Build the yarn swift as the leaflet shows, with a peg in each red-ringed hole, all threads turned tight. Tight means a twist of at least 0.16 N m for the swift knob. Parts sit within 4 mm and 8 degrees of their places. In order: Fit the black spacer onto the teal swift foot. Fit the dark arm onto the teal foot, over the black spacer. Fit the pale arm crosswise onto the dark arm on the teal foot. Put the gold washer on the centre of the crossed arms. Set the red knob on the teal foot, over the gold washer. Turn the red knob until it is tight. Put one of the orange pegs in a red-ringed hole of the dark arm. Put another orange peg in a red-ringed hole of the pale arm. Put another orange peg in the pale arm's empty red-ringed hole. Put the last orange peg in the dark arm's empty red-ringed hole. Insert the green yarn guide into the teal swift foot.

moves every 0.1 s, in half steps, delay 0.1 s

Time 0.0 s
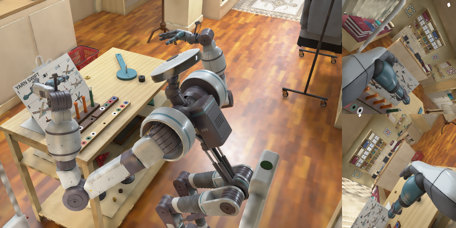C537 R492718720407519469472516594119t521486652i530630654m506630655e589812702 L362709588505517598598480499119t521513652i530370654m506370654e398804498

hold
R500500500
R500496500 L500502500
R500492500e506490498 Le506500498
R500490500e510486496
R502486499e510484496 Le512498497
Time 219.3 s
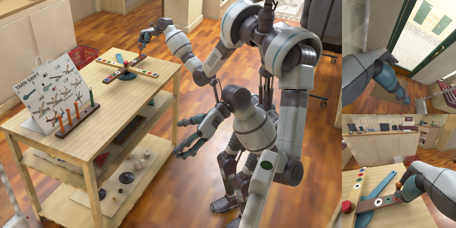C537 R449762787459586471445501583001t522543653i524573654m509555578e555773711 L511700479418557511507489599119t521514652i530370654m506370654e624761497

R497486493506500498500
R499490496506500498500
R497492499
hold
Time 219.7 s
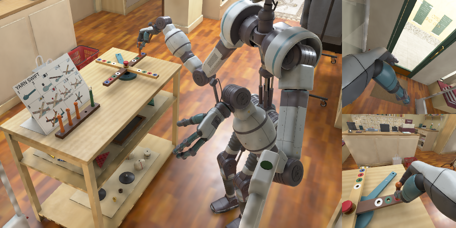C537 R448760786461589475445498583001t522543653i524573654m509555578e555773711 L511700479418557511506490599119t521514652i530370654m506370654e623761497

hold
hold
hold
R500500500t501508498i501492498
R500504500t499500500i500499500
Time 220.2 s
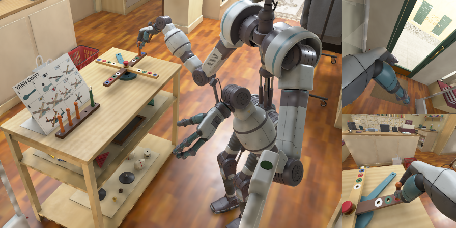C537 R448759786461589476445498583001t522543653i524573654m509555578e555773711 L511700479418557511506490599119t521514652i530370654m506370654e623761497

Rt500499500i500501500
hold
Rt501500500i500501500
Rt501499500
Rt500495500i499505500m500500501
R500500500t500489500i499510500m500500502
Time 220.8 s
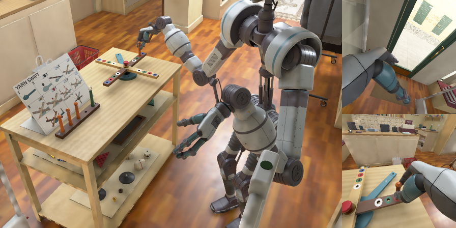C537 R448760786461589476445498583005t522540653i524576655m509555578e555773711 L511700479418557511506490599119t521514652i530370654m506370654e623761497

R500498500t499489500i498511500m500499509
R503494501i499507500m500499506
R510480505m500500508
R519464510t500499500m500501505
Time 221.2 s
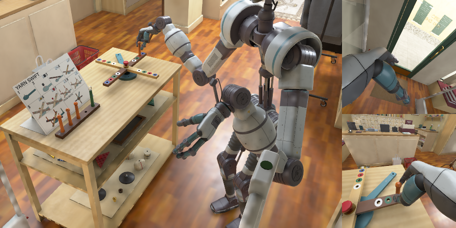C537 R448759786461589476445498583020t521530653i522587655m509554585e555773711 L511700479418557511506490599119t521514652i530370654m506370654e623761497

R525444510
R527432503m500500503
R515426471
R499428436m500500502
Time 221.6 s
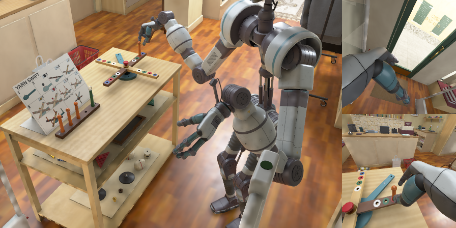C537 R453747787460589476445498583022t521528653i522587655m509555591e554770716 L511700479418557511507490599119t521514652i530370654m506370654e623761497

R482438408m500500502
R471450395
R465464391
R461472391
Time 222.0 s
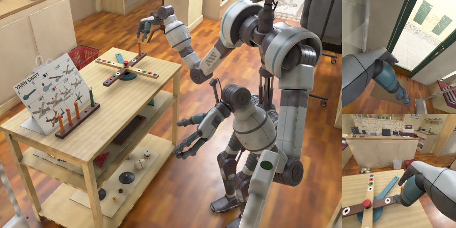C537 R450736772460589476445498583022t521528653i522587655m509554593e550770712 L511700479418557511506490599119t521514652i530370654m506370654e623761497

R459480392
R457482392500498500500
R456488390
R454492391
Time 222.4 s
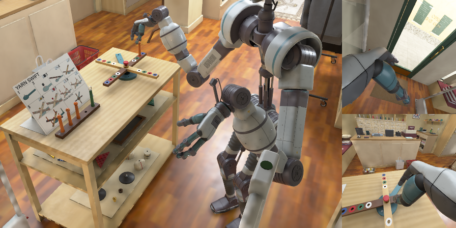C537 R442732750461589477445498583022t521528653i522587655m509554593e544771704 L511700479418557511506490599119t521514652i530370654m506370654e623761497

R451496393
R451498394
R451502394
R451504393500500500500
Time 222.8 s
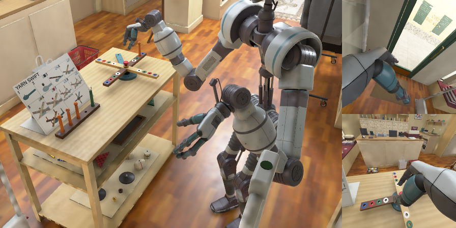C537 R433730728461589477445498583022t521528653i522587655m509554593e539771695 L511700479418557511506490599119t521514652i530370654m506370654e623761497

R449508393e480498452
R449508395e480498454
R449512395
R449514395
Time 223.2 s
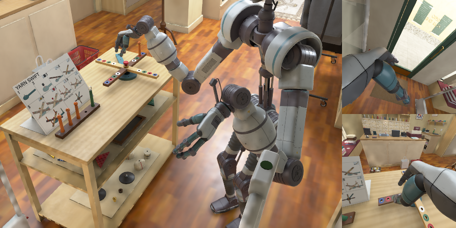C537 R421732703461589477445497583022t521528653i522587655m509554593e533771682 L511700479418557511506490599119t521514652i530370654m506370654e623761497

R449516395501500502500
R449516395
R449518395e482492453
R449518395e480488486
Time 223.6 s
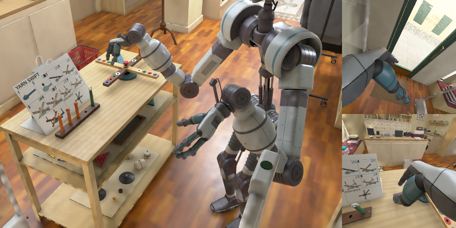C537 R411735682461589477445497583022t521528653i522587655m509554593e529769670 L511700479419557511506490599119t521514652i530370654m506370654e623761497

R452520396e481488488
R453522398e480488476
R454524396e477484483
R453528394e476484481
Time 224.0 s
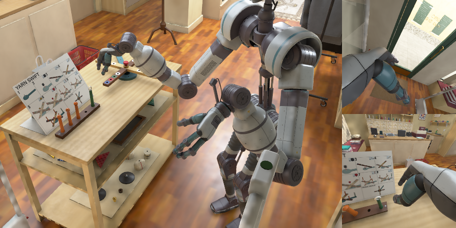C537 R402739663461589477445497583022t521528653i522587655m509554593e525767668 L511700479418557511506490599119t521514652i530370654m506370654e623761497

R455530397501500502500e473480487
R455536399e473480485
R453542404499502503500e476480475
R451552410e476480477
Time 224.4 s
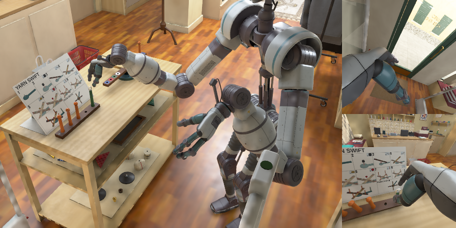C537 R393745642460589478445496584022t521528653i522587655m509554593e519763665 L511700479418557511506490599119t521514652i530370654m506370654e623761497

R452560424e477480490
R455562444e482484492
R463560465
R470552477
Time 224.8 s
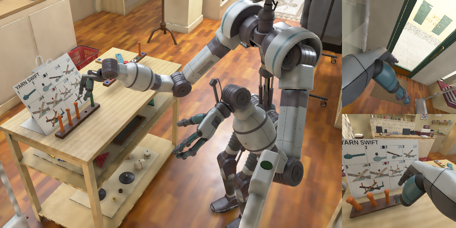C537 R382758625460589478446496584022t521528653i522587655m509554593e514758660 L511700479419557511506490599119t521514652i530370654m506370654e624761497

R473546487
R476544488
R477540490e490492508
R482534492e489492511
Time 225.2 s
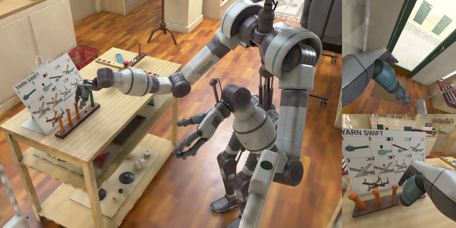C537 R377767621460589478446497584022t521528653i522587655m509554593e513757658 L511700479418557511506490599119t521514652i530370654m506370654e623761497

R489520498e493494509
hold
R500498500
hold
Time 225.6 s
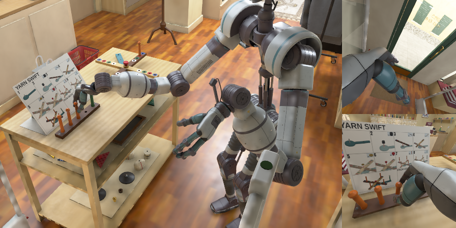C537 R375771621459589478446497584022t521528653i522587655m509554593e512756659 L510700479418557511506490599119t521514652i530370654m506370654e623761497

Rt500502500i500498500
Rt500505500i501495500
Ri501495500
Rt500504500i501495500
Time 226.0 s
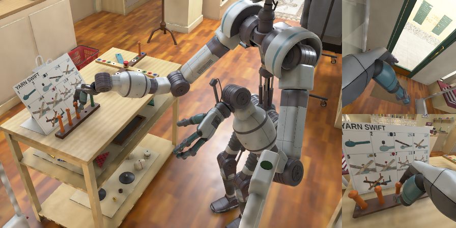C537 R375771621459589478446497584017t521532653i523584655m509554593e512756659 L511700479418557511507490599119t521514652i530370654m506370654e624761497

Rt500504500i500495500
Rt500504500i500495500
Rt500504500i500495500
Rt500504500i501495500
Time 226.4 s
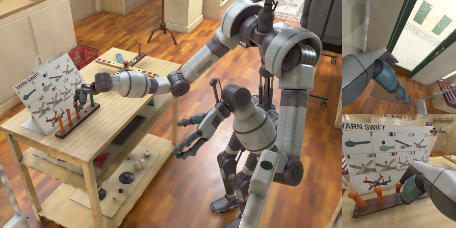C537 R375771621459589478446497584010t522536653i523578655m509555593e512756659 L511700479418557511506490599119t521514652i530370654m506370654e624761497

Rt500504500i501495500
Rt500504500i501495500
Rt500501500i500497500
Rt500505498i500495498m500500499
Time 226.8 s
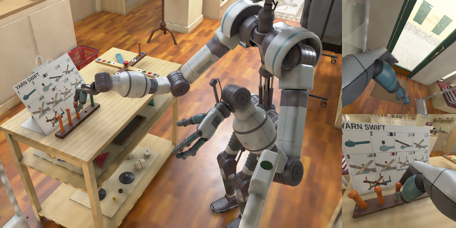C537 R375771621459589478446497584004t522540653i524574655m509555593e512756659 L511700479418557511506490599119t521514652i530370654m506370654e624761497

Rt501511497i502490496m500499496
Rt501515495i502486495
R500498500m500500496
R500482500t501514496m500500496
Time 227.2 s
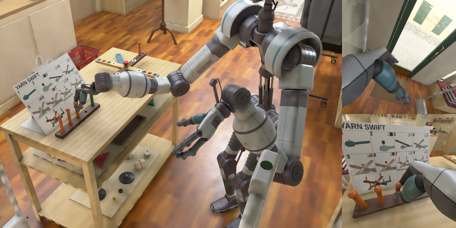C537 R375771621459589478446497584002t522541653i524572654m509554590e512756659 L511700479418557511506490599119t521514652i530370654m506370654e624761497

R501466502i502486495m500500496
R499452513m500500496
R501450530
R499448560m500500496
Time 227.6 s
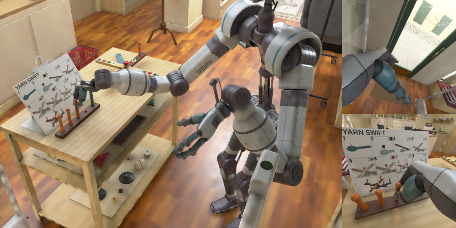C537 R375765621459589478446497584001t521541653i524572654m509554585e511755659 L511700479418557511506490599119t521514652i530370654m506370654e624761497

R498450586
R499456603t502514496m500500496
R500462607e498498567
R502464606m500501498e499496571
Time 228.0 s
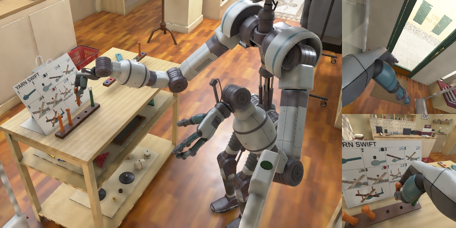C537 R375754640459589478446497584002t521541653i524572654m509554580e510755671 L511700479418557511507489599119t521514652i530370654m506370654e624761497

R500464607
R502466606
R503470608
R504470607
